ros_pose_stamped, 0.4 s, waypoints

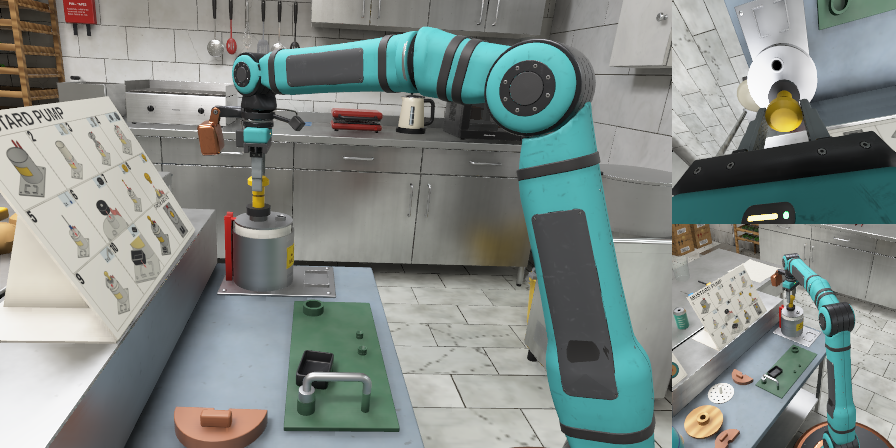R 429 -647 233, 0 0 -100, 34 94 0, 44. Camera 666 336 469, -38 -87 -31, -92 38 5
pose: {position: {x: 0.4294, y: -0.6468, z: 0.2329}, orientation: {x: -0.173, y: -0.985, z: 0.000, w: 0.001}}
gripper: {position: 0.0443}

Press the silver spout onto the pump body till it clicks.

pose: {position: {x: 0.4290, y: -0.6467, z: 0.2363}, orientation: {x: -0.173, y: -0.985, z: -0.001, w: 0.002}}
gripper: {position: 0.0583}
